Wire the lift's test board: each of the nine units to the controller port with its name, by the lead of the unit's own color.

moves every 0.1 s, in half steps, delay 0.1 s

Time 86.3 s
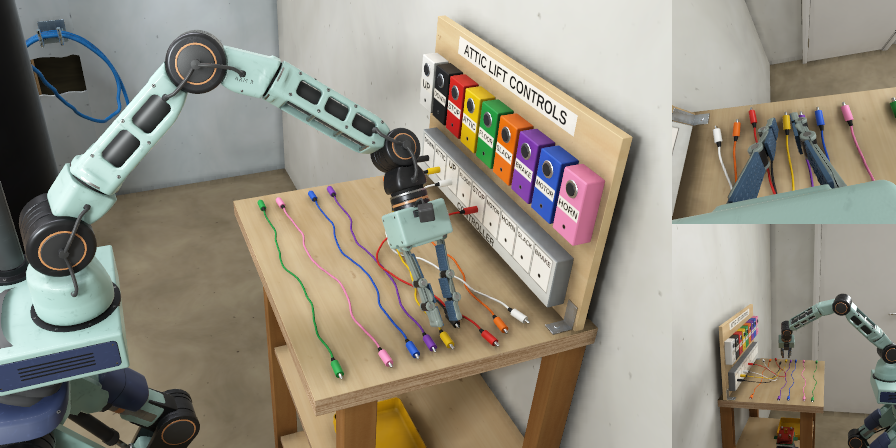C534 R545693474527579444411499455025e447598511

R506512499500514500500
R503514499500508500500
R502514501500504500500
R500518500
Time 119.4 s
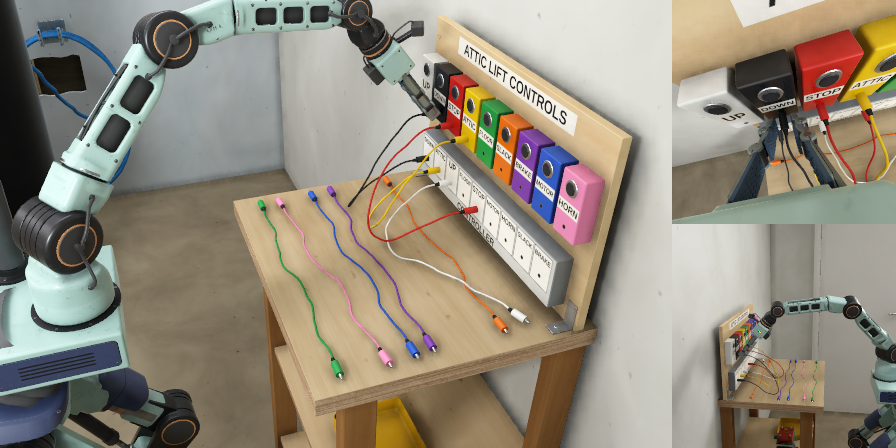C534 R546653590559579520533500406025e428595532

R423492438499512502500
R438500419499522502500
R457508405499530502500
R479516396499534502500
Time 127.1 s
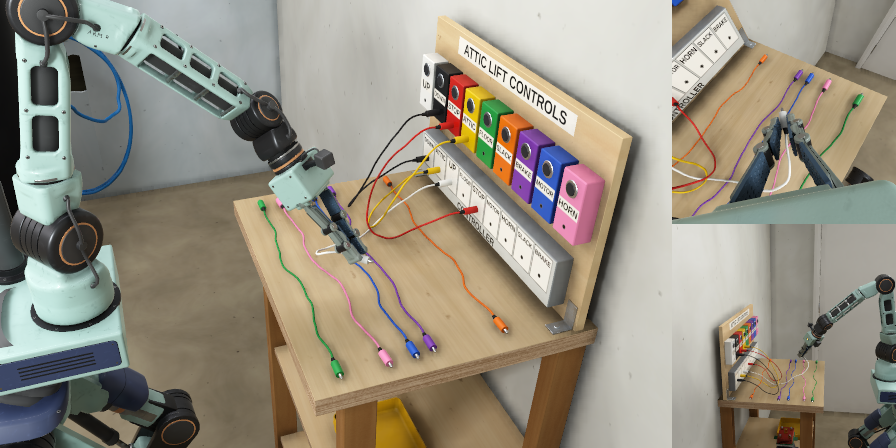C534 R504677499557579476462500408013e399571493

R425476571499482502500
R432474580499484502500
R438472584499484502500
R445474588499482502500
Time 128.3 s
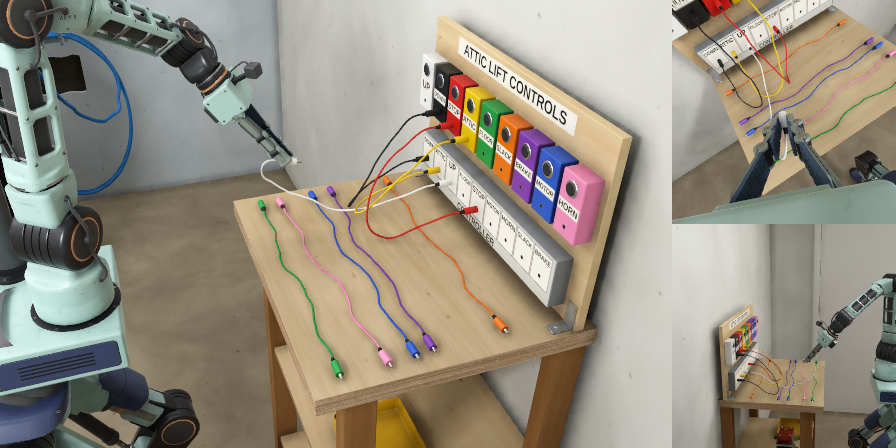C534 R473660557561579500500499400013e389570486

R533480600500480500500
R555484588503482499500
R572486576503482499500
R586490563503482499500e529516562
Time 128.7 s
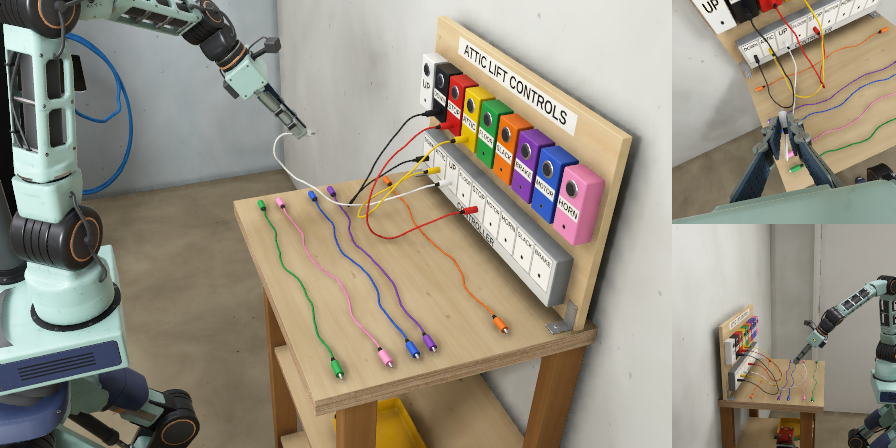C534 R481656578560580508514499401013e394571500

R594494554501482498500
R596496550502482497500
R599498545502482497500
R600498544501486498500
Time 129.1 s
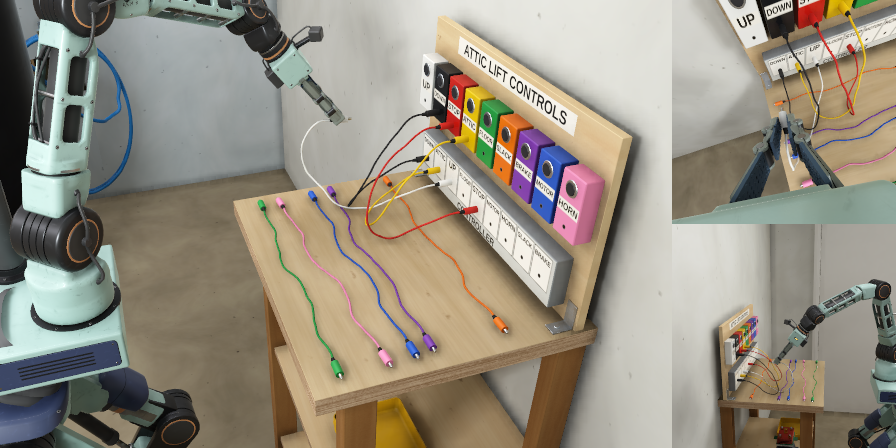C534 R501655590559580516527499404013e402576514

R601500542501492498500
R596504539
R591506533
R579504525
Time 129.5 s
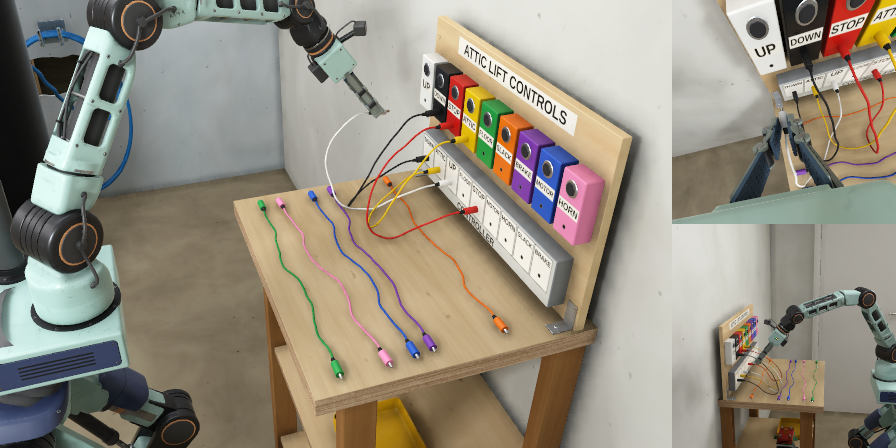C534 R522656599557580519532499405013e417584525

R566504519
R548504514
R531504511
R517502504
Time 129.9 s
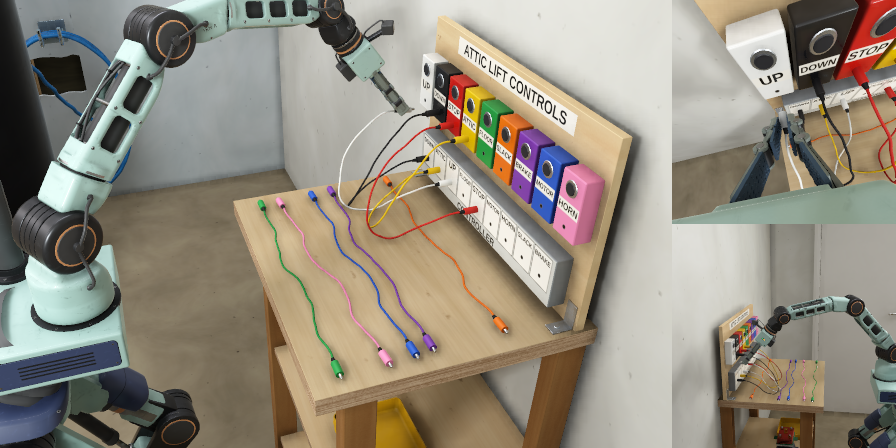C534 R534657604558579519532499405013e428594531

hold
R500498500
R500498500
hold
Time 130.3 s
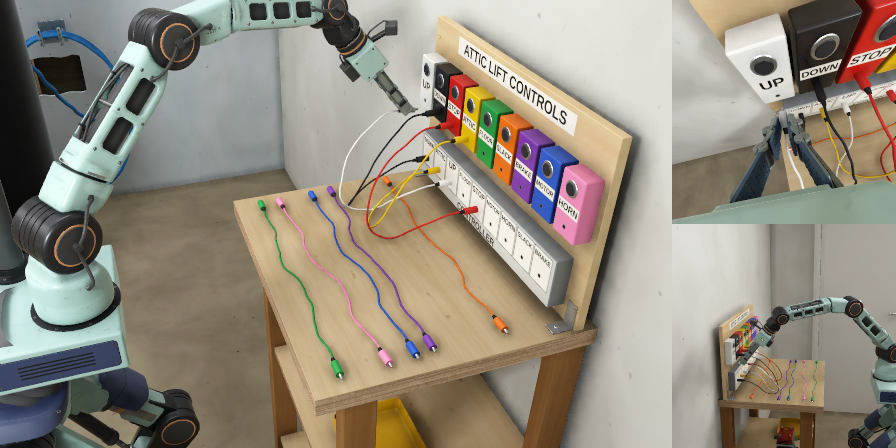C534 R536657604558579519532499405013e429595532

hold
R503488499500496500500
R506476502500492500500
R511476502500492500500
R513486501500494500500
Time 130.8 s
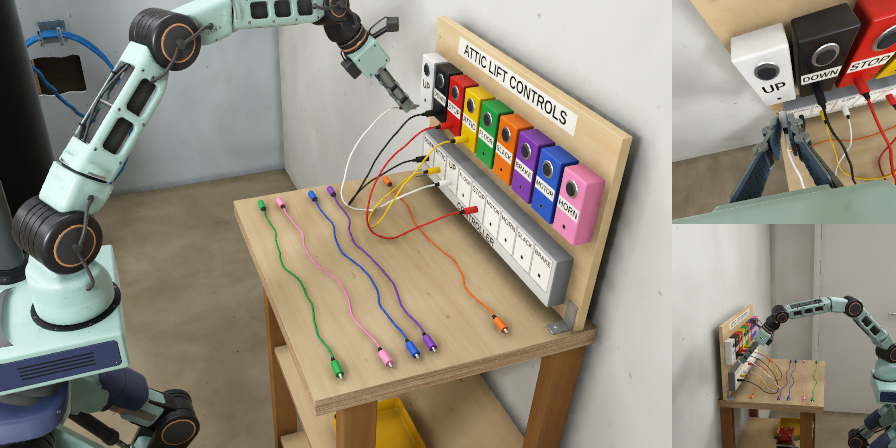C534 R536655604558579521535499406013e430595531

R512494503500496500500
R511496505
R511500505
R511500505
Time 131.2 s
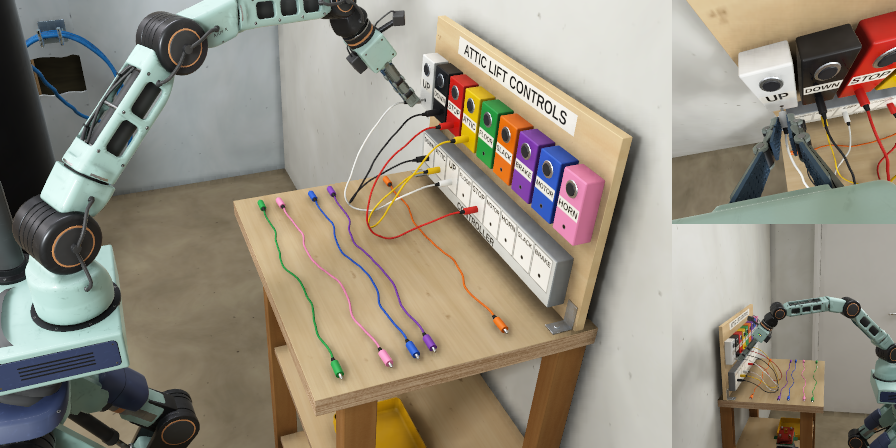C534 R539653605557579522538499407013e433597531

R509500504501502498500
R511500505501506498500
R513500506502506497500
R517502506500506496500
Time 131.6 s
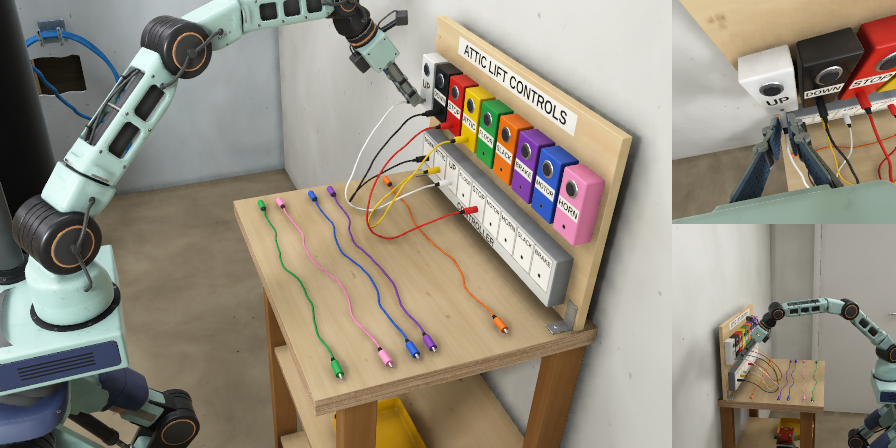C534 R540653605557579521536499407013e434599532

R525502509502504494500
R534502510
R528500509
hold
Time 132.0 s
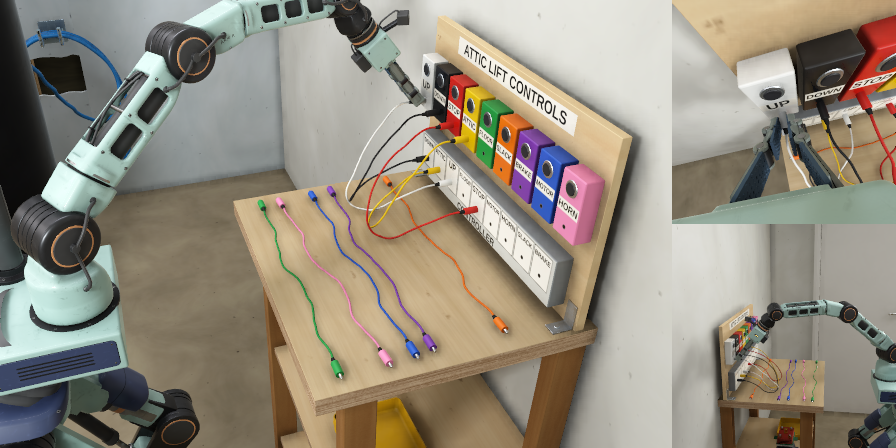C534 R542653606558579519533499406012e436603535

hold
hold
R509500504502500497500
R498498499501500498500
